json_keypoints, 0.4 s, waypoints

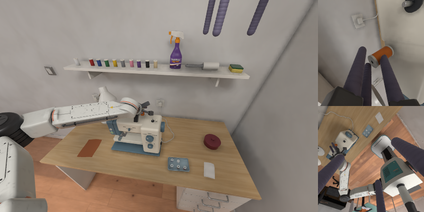R 503 -105 792, 0 0 -100, 0 -100 0, 116. L 701 210 348, 79 -1 -62, -62 0 -79, 35. Camera 142 14 794, 80 12 -59, 14 -99 0
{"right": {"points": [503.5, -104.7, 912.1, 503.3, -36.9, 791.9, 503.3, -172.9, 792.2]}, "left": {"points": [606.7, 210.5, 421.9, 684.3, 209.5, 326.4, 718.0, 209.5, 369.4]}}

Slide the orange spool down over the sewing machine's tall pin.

{"right": {"points": [503.1, -104.9, 912.1, 503.1, -37.0, 792.1, 503.1, -173.0, 792.2]}, "left": {"points": [606.0, 210.4, 410.5, 679.7, 209.4, 309.9, 721.4, 209.4, 363.2]}}
